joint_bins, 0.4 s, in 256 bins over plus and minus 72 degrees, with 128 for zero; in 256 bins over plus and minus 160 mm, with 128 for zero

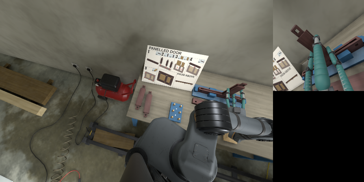R joints -10 71 104 68 -46 -108 42, 655 -172 955, 94 33 0, 33 -94 0, 64. Torso joints 906. Base. Camera -12 202 1717, 33 23 -91, 57 -82 0

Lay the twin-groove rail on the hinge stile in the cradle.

128 129 128 129 128 128 127 156 128 128 128 128
